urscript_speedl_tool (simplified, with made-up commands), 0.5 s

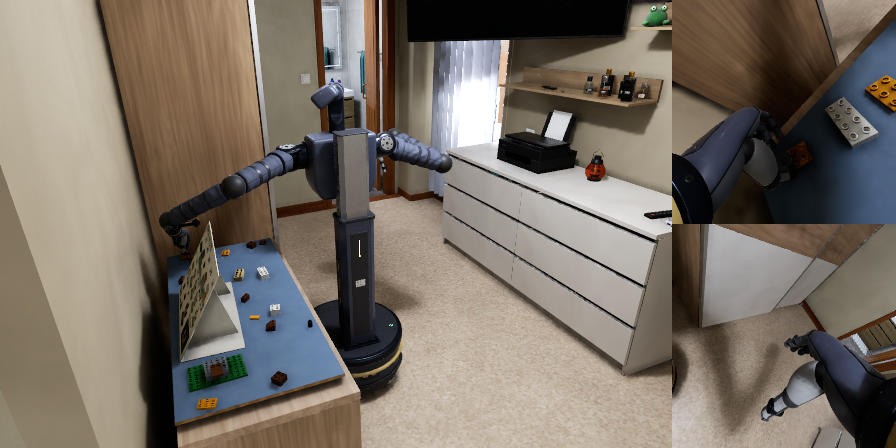R 183 746 2423, 0 100 0, -77 0 64, 96, tips 15 -12 123, 21 106 124, 4 106 125, -13 107 122, -28 104 102. L -689 883 1782, 0 100 0, 8 0 -100, 12, tips 17 -28 106, 18 -66 108, 6 -43 74, -10 -40 66, -21 -39 60. Base. Camera 1681, -2 40 92, 100 5 0

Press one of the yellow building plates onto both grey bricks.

right: speedl(in_tool([0.000, 0.000, 0.000, 0.00, 0.00, 0.00]), a=5)
right: rq_move(0)
right: set_thumb([0.000, 0.000, 0.000])
right: set_index([0.000, 0.000, 0.000])
right: set_middle([0.000, 0.000, 0.000])
right: set_ring([0.000, 0.000, 0.000])
right: set_little([0.000, 0.000, 0.000])
left: speedl(in_tool([-0.011, 0.024, -0.025, 0.00, 0.00, 0.00]), a=5)
left: rq_move(224)
left: set_thumb([0.000, 0.000, 0.000])
left: set_index([0.000, 0.000, 0.000])
left: set_middle([0.000, 0.000, 0.000])
left: set_ring([0.000, 0.000, 0.000])
left: set_little([0.000, 0.000, 0.000])
set_base([-0.001, 0.000, 0.000])
